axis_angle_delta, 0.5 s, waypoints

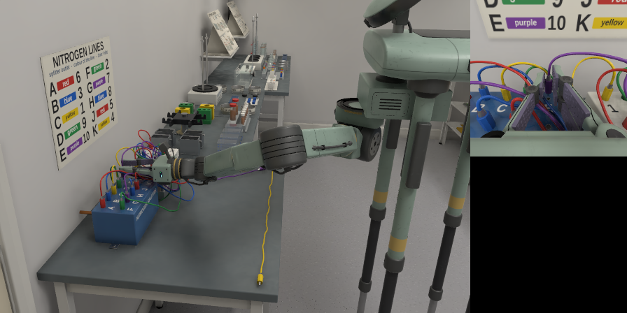R 900 65 906, 100 1 -5, 1 -100 -1, 12. Base. Camera 417 1201 1443, 12 -91 -38, -99 -14 1

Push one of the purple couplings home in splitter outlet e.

position: -0.2 0.0 -0.6; rotation: -0.43 0.10 -0.90 0.2; gripper: 0.0
base: 0.0 0.0 0.0
